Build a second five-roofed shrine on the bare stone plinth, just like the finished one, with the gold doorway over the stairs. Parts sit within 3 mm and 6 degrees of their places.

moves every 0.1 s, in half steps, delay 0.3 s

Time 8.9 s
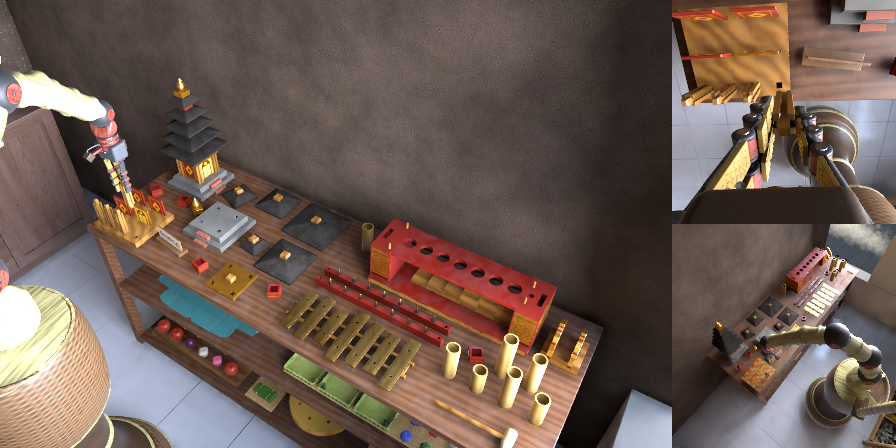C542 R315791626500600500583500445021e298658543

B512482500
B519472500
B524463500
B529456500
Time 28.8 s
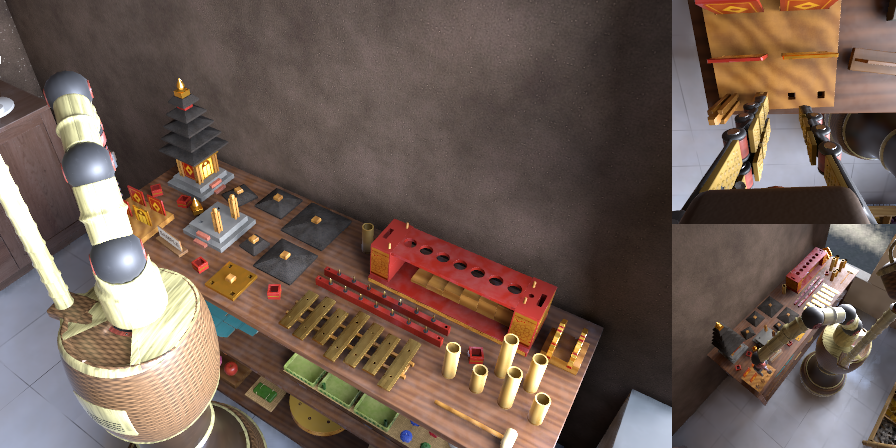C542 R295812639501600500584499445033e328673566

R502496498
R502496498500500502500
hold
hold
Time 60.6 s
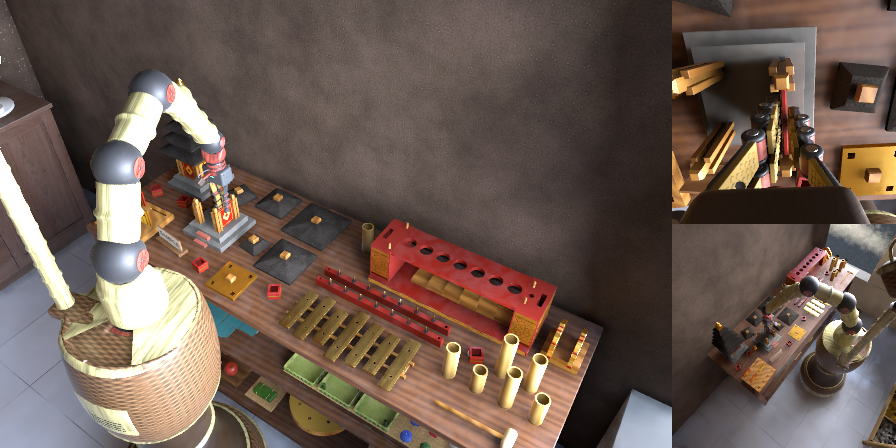C542 R393824635500600500582500443012e379674569

R500496496
hold
hold
hold
R500464498500498500503
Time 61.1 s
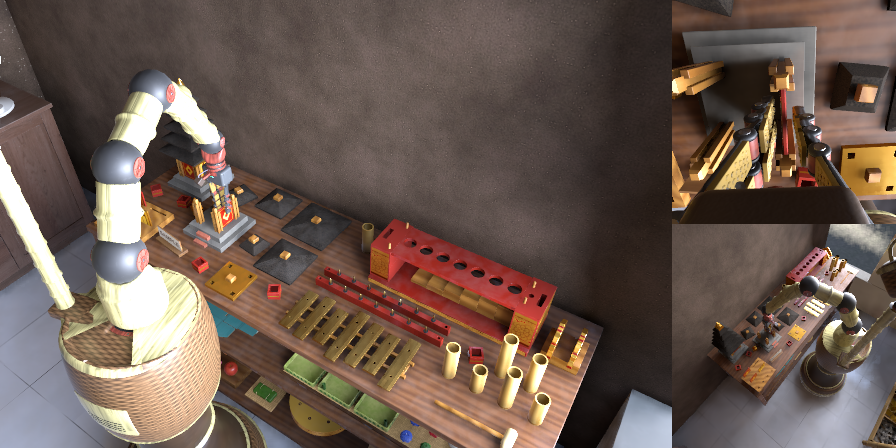C542 R393824635500600500582499443019e379673569

R498432498500494500500
R486412501502482500500
R470420500500470502500
R450440505500464502500
R438460507500462500500
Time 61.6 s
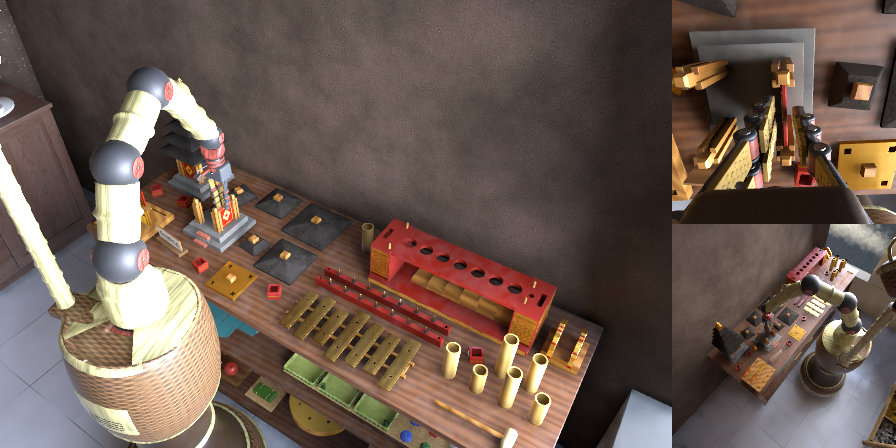C542 R392817635501600500583499445019e378669566

R430480506498462500500
R430490506498462500500
R434500507500462502500
R436504505500462502500
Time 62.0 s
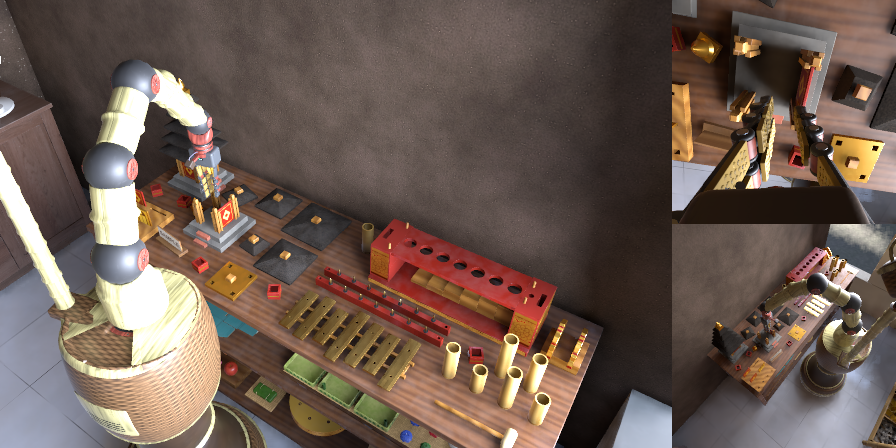C542 R383805636500600500594500466022e373663561

R436508505500462502500
R436510505500462500500
R438512505502462500500
R440512505502462502500
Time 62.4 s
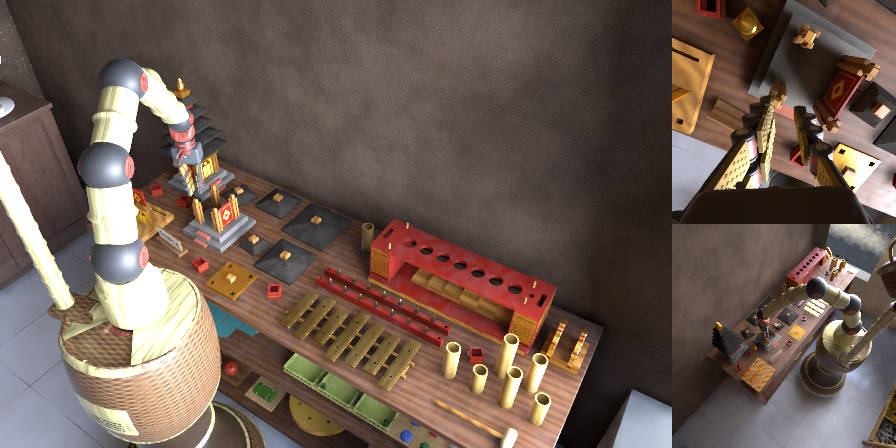C542 R369805638500600499600500493022e366663562

R440512505500462502500
R440514505500462502500
R440516507500462502500
R438516505500462502500
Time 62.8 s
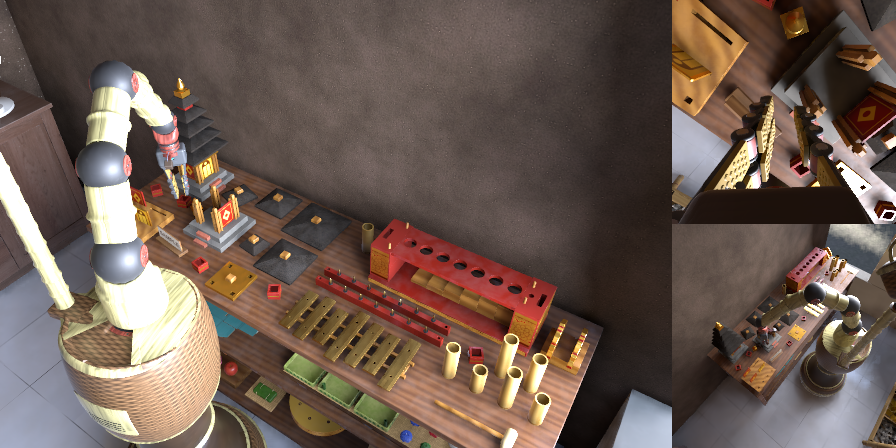C542 R355808640500600500598500521022e359665564

R436514505502462500500
R436514505502462500500
R434516505500462502500
R430518506500462502500
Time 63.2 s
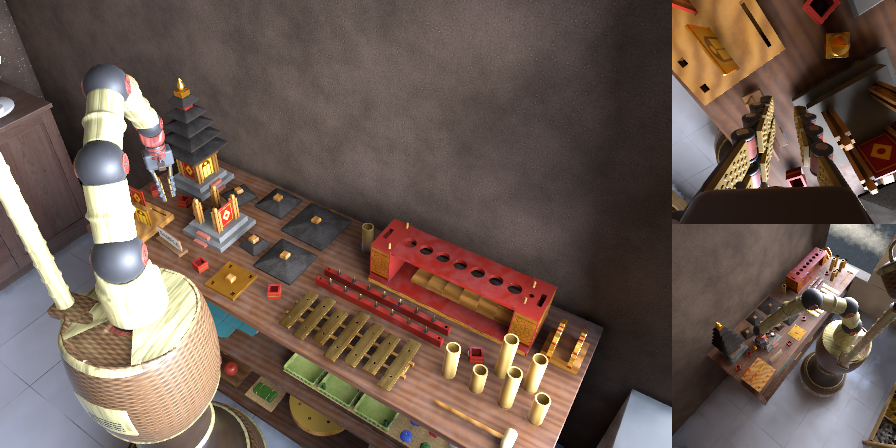C542 R342812641500600499588500547022e353669567

R427518508502462502500
R426518506502464502500
R438514505500472502500
R454510504500480500500
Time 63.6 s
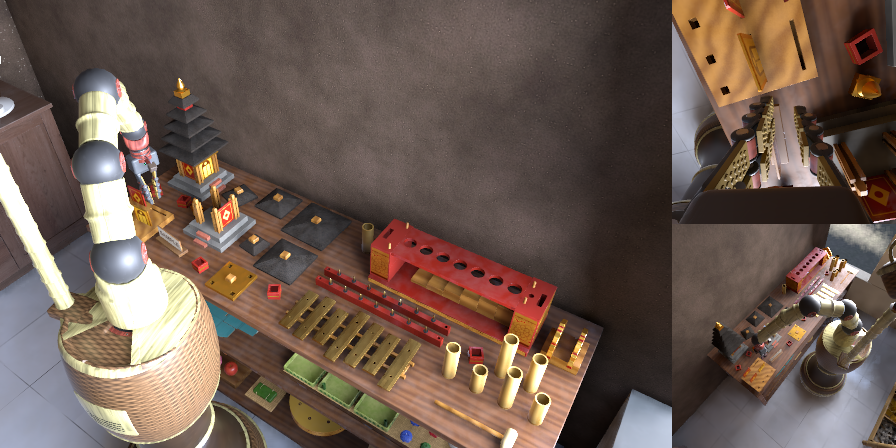C542 R328816643500600499572500569022e345673570

R476504501
R492498500502496502500
hold
hold
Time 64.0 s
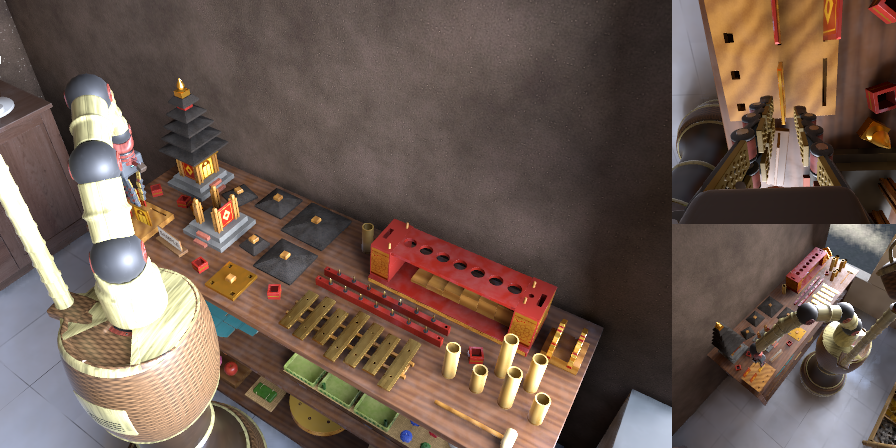C542 R315820645500600499556501583022e338678572

R502518496
R502542496
R502556496
R502546498
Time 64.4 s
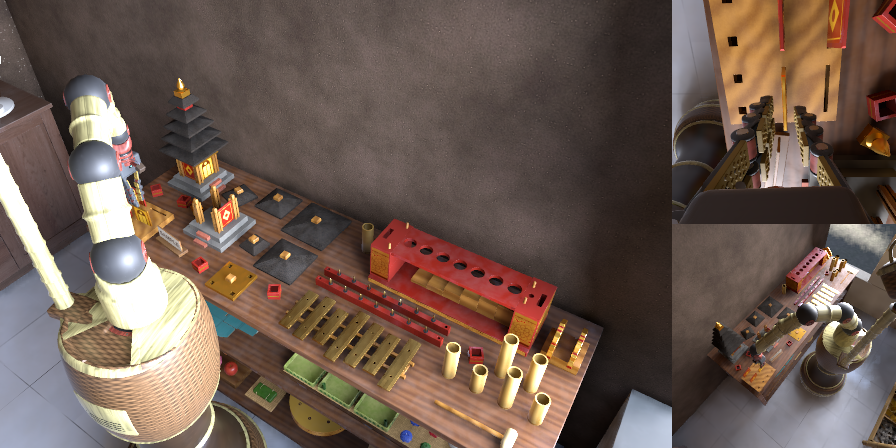C542 R314820645500600500554501584022e337678572

R502532498
R500518496
R500508496
hold
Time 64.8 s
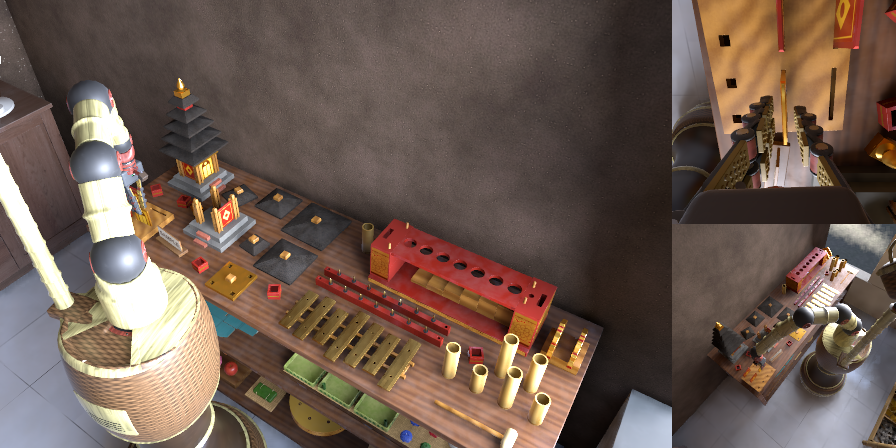C542 R314830645500600499554501584022e336684576

hold
hold
R502496498500500500478
hold
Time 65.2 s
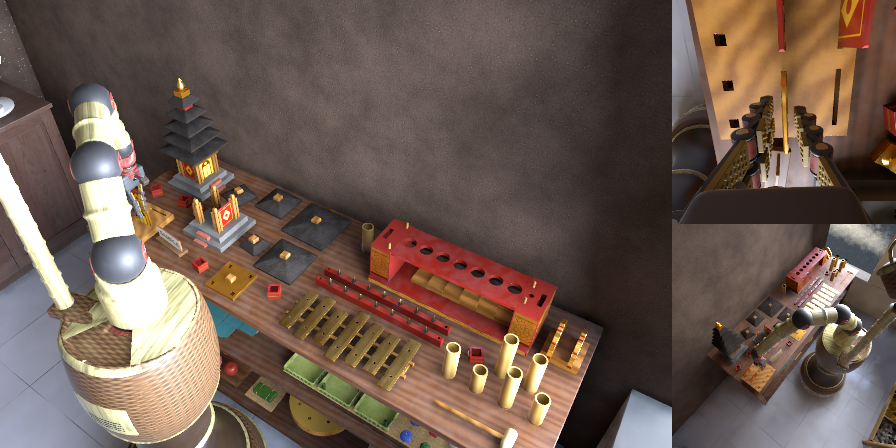C542 R314834644500600500554501584022e336686577

hold
R500496498
hold
hold
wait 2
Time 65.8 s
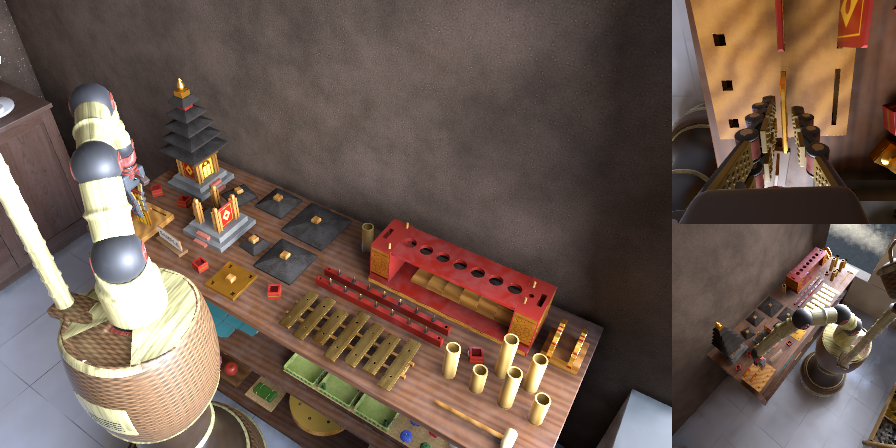C542 R314834645500600499554501584013e336686577

hold
hold
R500484498
R500464498
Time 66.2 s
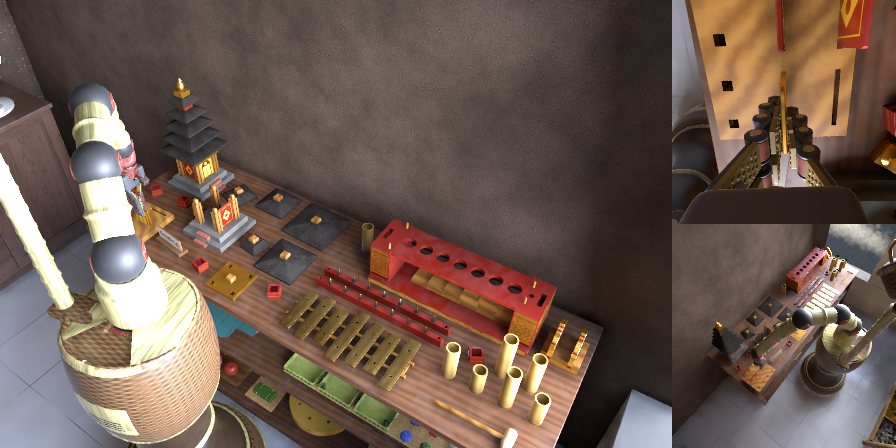C542 R314834645500600499554501584004e336686577

R506436496
R514410493
R532398492500502500500
R555400489
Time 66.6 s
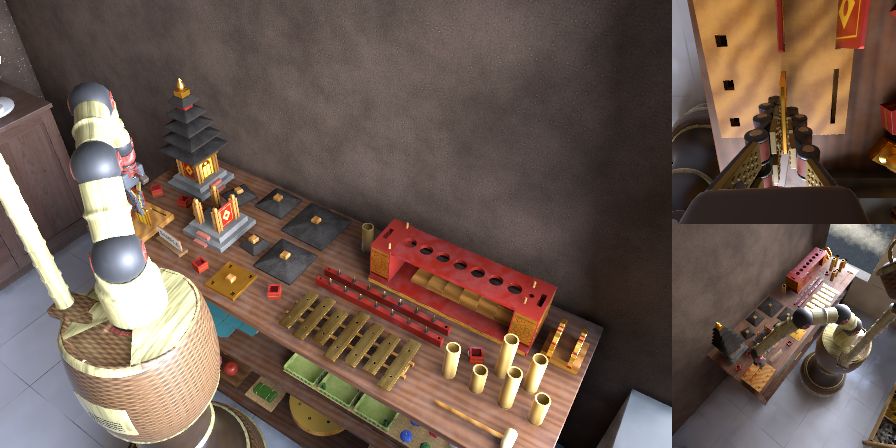C542 R313831645500600500554500584004e336684576

R575412484
R589424481498502498500
R597438479
R603448479500502498500
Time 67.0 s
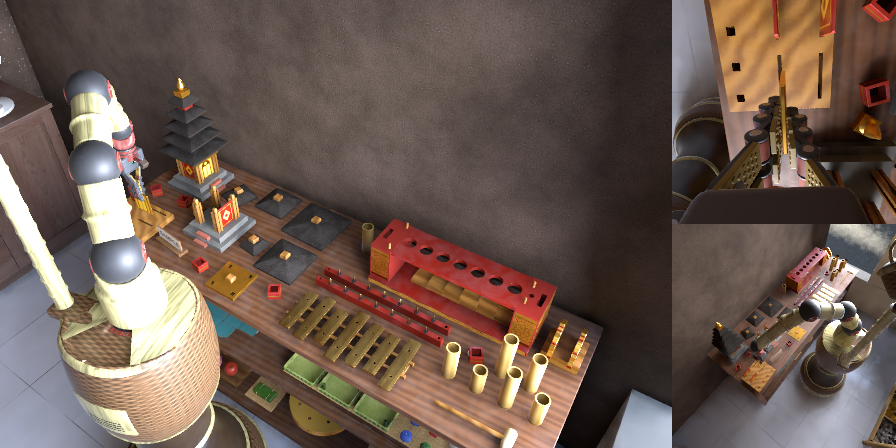C542 R320812643499600500555500584004e342671568

R607454477
R609460476
R611464476498502498500
R611468478
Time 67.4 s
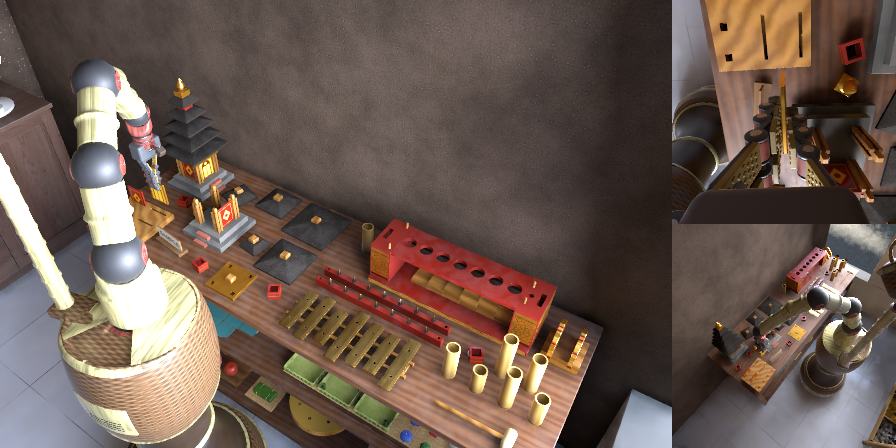C542 R339799640500600500556500583004e352661560

R607476477500502498500
R597488479
R573504482
R541520490
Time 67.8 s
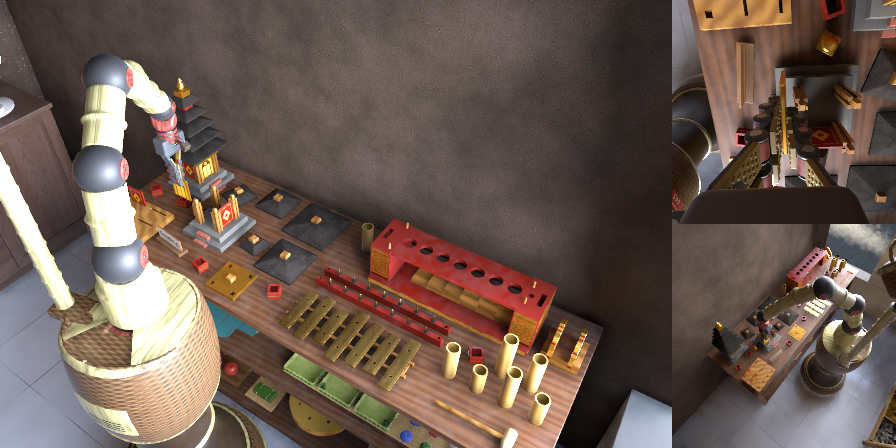C542 R362792635500600500557500582004e363656554

R516524497
hold
hold
hold
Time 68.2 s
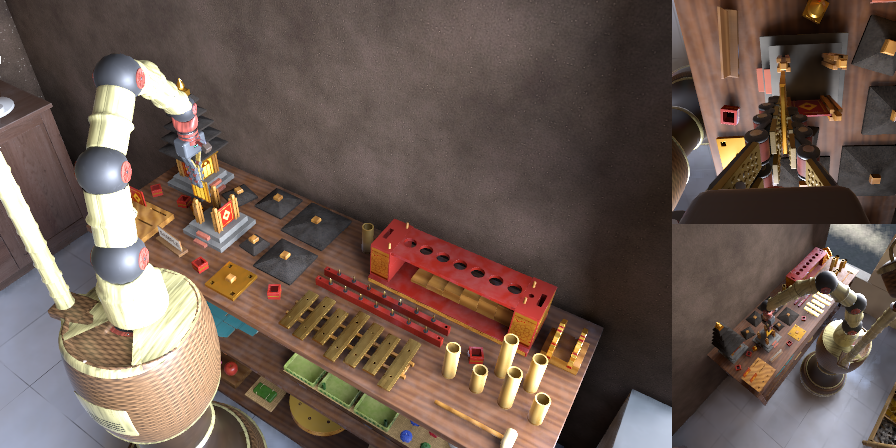C542 R377792632500600500557500582004e369655552

hold
hold
hold
R500502496500500502500
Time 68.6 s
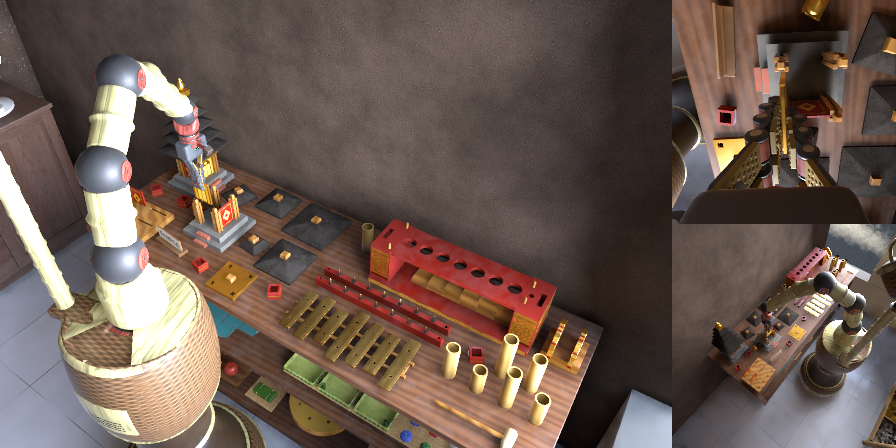C542 R377794632501600500557499582004e369656553

R500504494
R500506494
R500506496
R500508498
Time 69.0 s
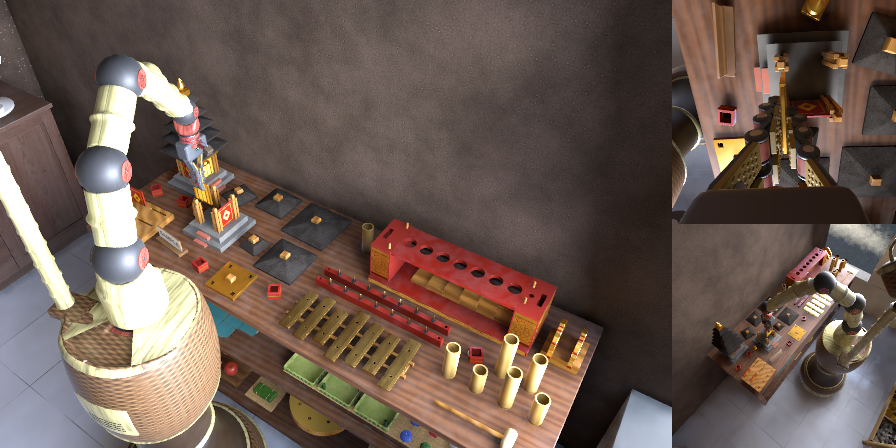C542 R377795632500600500557500582004e369656553

R502508498
R502506498
R502506498
R500506498
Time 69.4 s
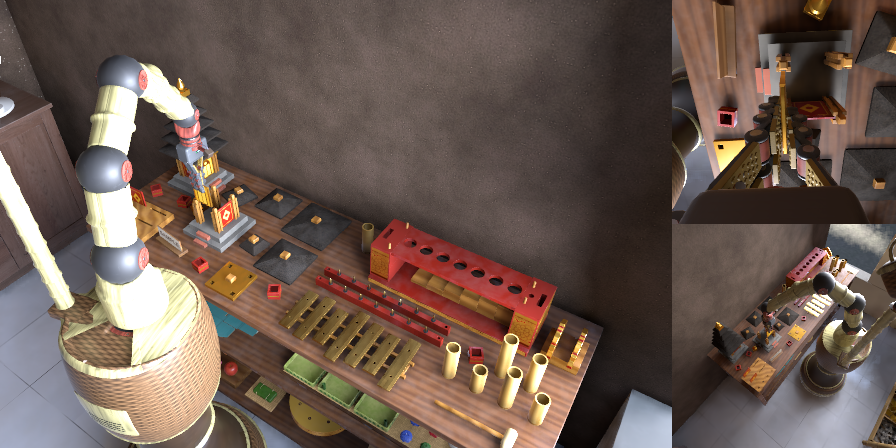C542 R377797632500600500557500582004e370657554

R500506496
R500506496
R502506498
R502506498
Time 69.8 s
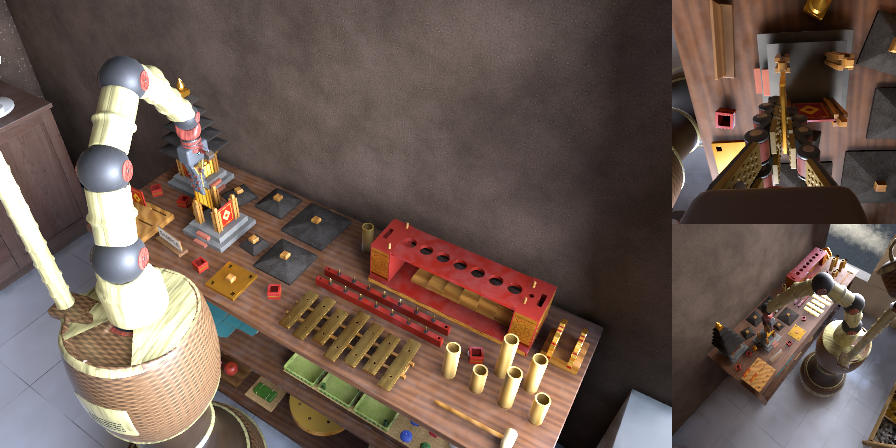C542 R377799632500600500557500582004e370658555

R502506498
R500508496
R500506496
R500502496
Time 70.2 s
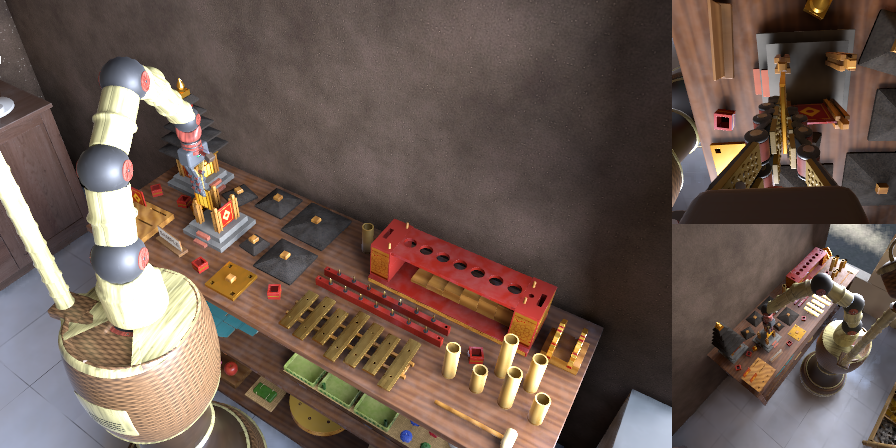C542 R377801632500600500557500582004e370659556

hold
hold
R502516498
R500538498
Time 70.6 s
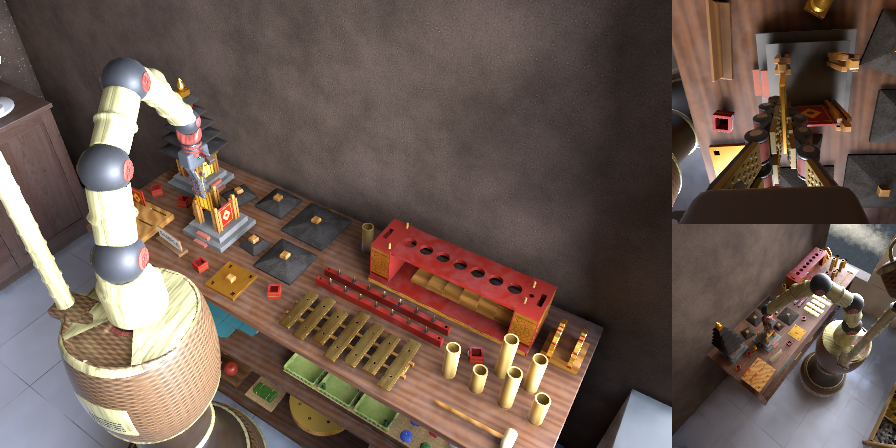C542 R377803632500600500557500582004e370660557

R500562498
R500570500
R502568498
R502552496
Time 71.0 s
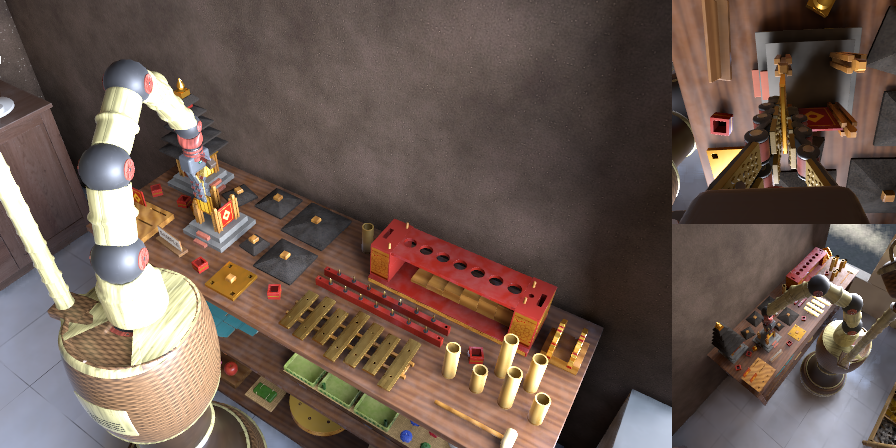C542 R377809632500600500557500582004e370662559

R502532496
R500516496
R500504498
hold
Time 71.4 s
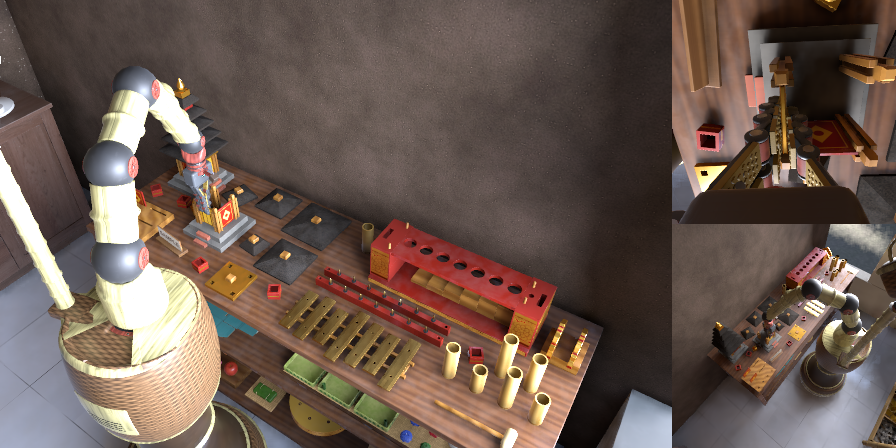C542 R377822632500600500557501582004e371670566

hold
R500500498500500500513
hold
hold
hold
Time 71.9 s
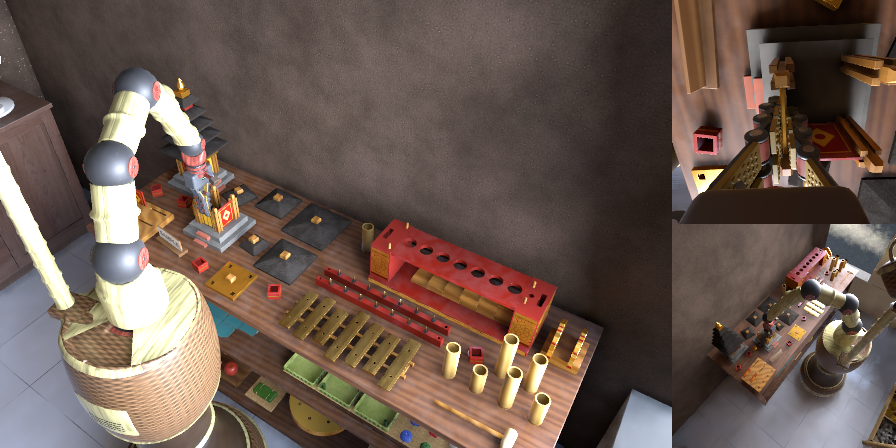C542 R377824632500600500557500582004e371671567

hold
hold
R502494496
hold
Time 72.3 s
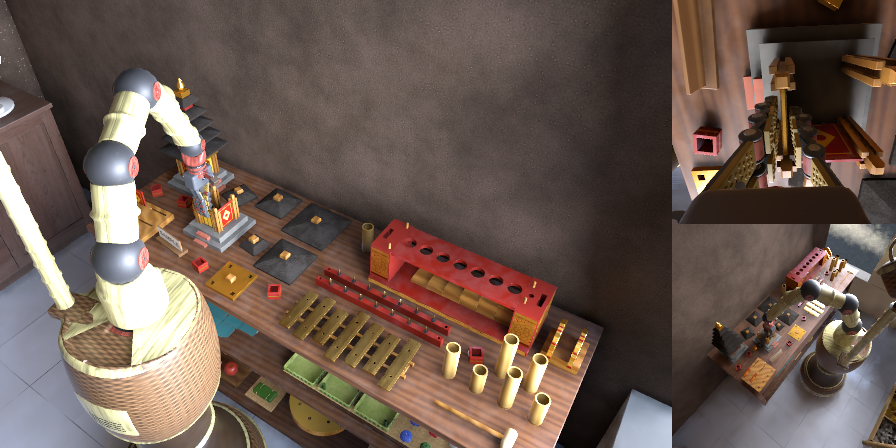C542 R377824632500600500557500582016e371672568

hold
hold
R500468498500500500503
R498440500
R486428507
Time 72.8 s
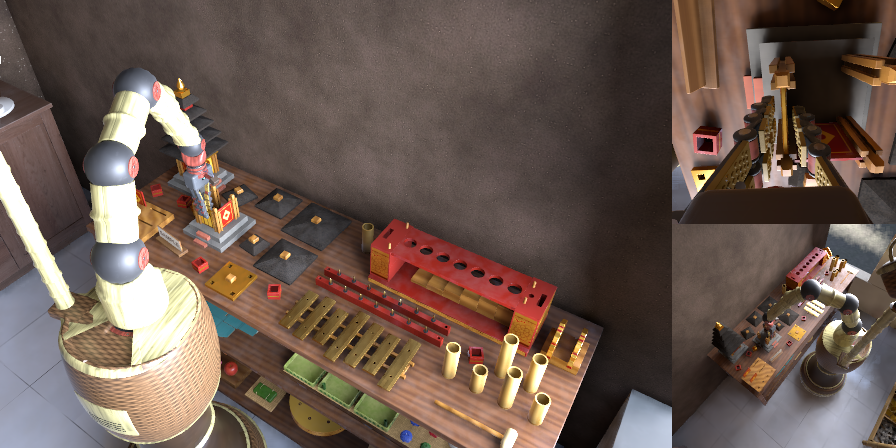C542 R377824632500600500557500582019e371671567

R467440512
R442458529
R422474544
R409490549500498500500
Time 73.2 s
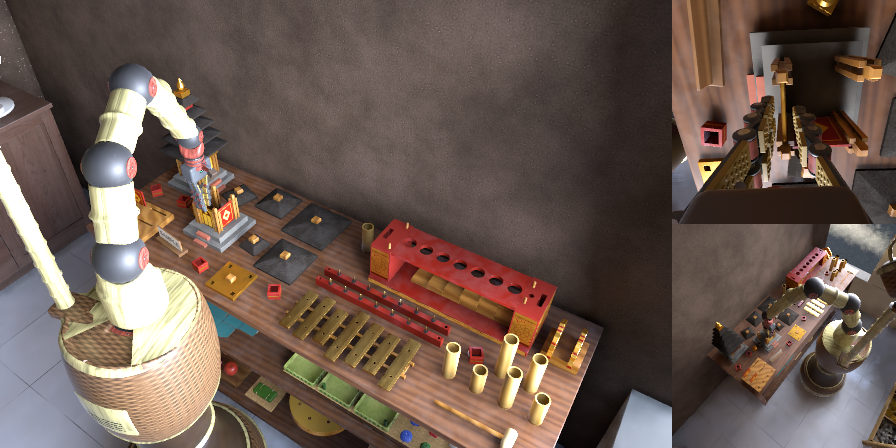C542 R376815633500600500557500582022e370666563

R407500549
R409506547500498502500
R409508549
R409512549
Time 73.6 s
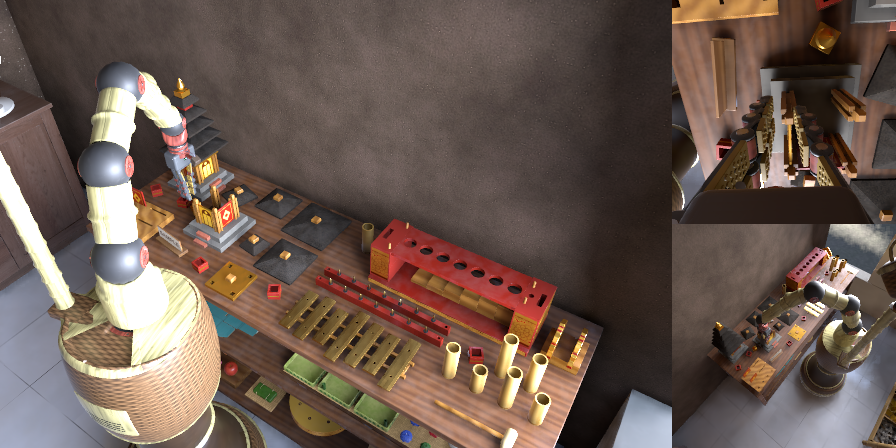C542 R361809641501600500557500582022e362666565

R407514547502498500500
R407516547
R407516547
R409516549
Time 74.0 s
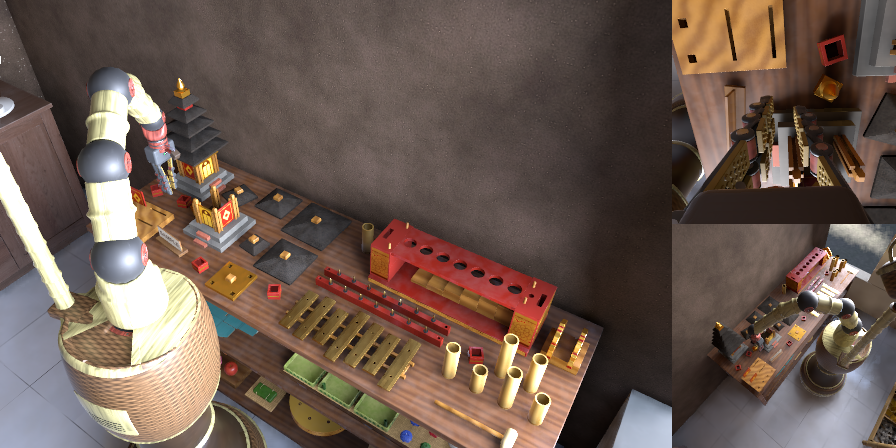C542 R341812652500600499556500583022e352674572

R411516548502498502500
R411514548
R416514544
R432510535
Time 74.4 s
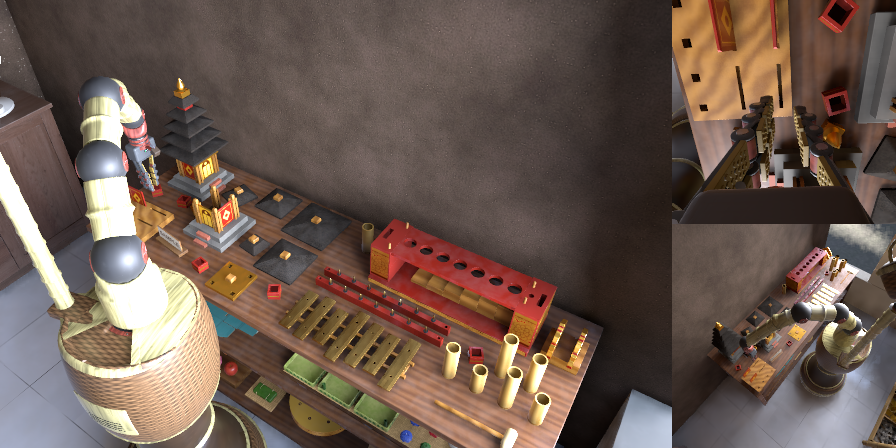C542 R322816662501600499555500583022e342684580

R455506524
R477498511
R494496502
hold
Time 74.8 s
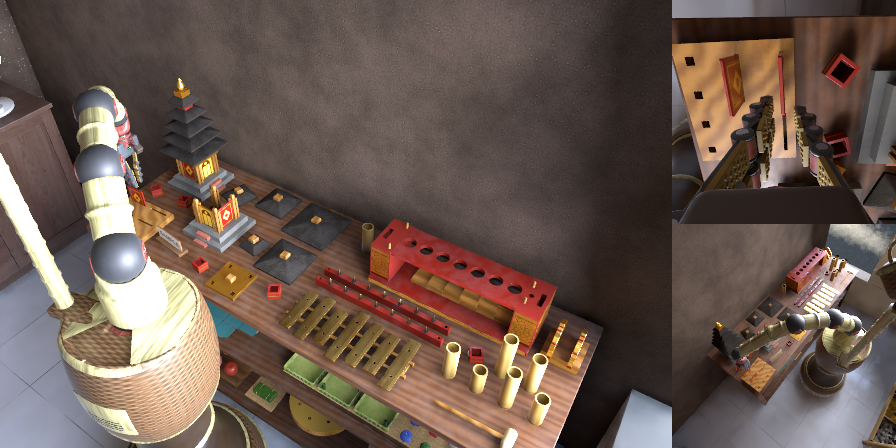C542 R304820672501600499555500584022e333696585

hold
R500520498
R500544498500498500500
R500556496
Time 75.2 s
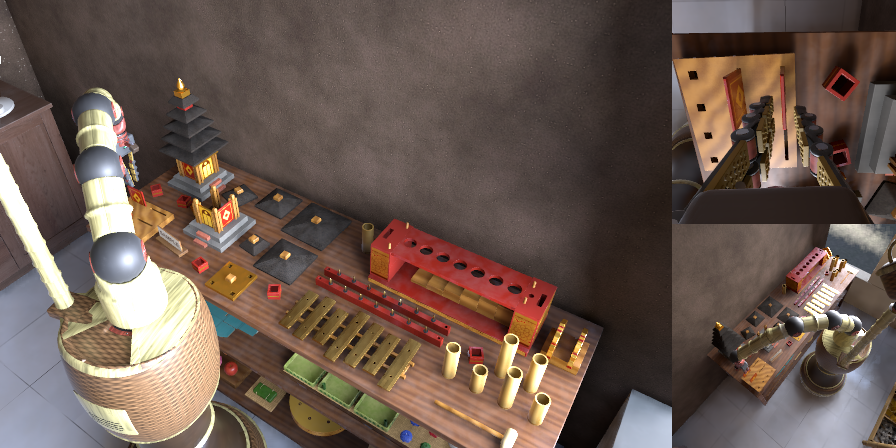C542 R301820674500600500555500584022e331698586

R500546498
R502534496
R502520496
R502506496
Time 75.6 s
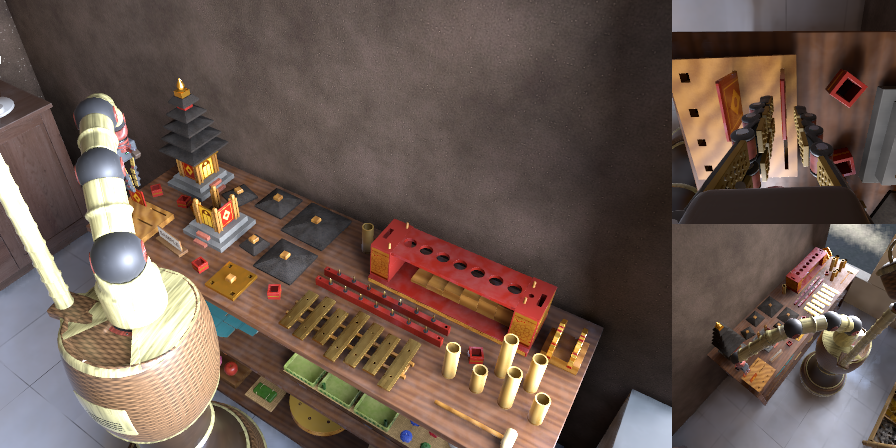C542 R301828674500600500554500584022e330703588

hold
hold
R500496498
R500496498500500500478
